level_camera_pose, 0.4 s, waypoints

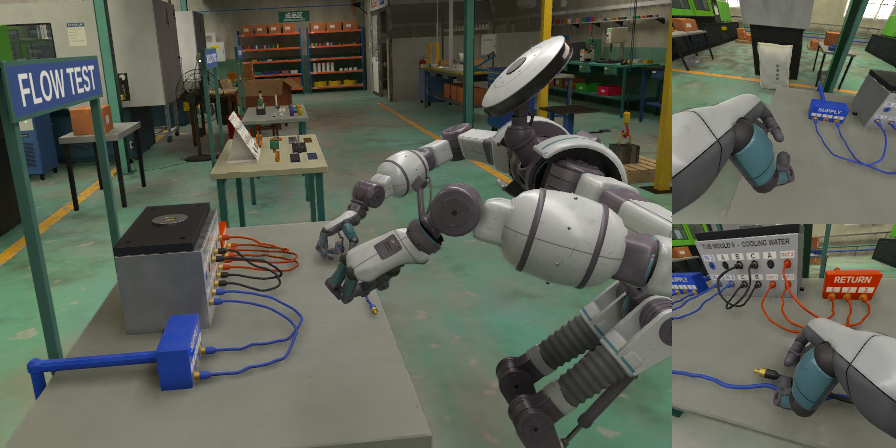R -26 660 1856, 3 83 -56, -100 1 -4, 9, tips 24 37 133, 26 79 135, 9 54 93. L 16 445 1064, -26 83 50, 88 -1 47, 9, tips 24 -37 133, 26 -80 135, 8 -54 93. Base. Camera 667, -1 28 96, 100 5 0
R494665714503583444400501496009t500500500i500500500m500500500 L504611516474583550588499547009t500500500i500500500m500500500 B500500500

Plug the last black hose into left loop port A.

R496666714502583444400501497010 L504611516475583550589499546009 B500500501
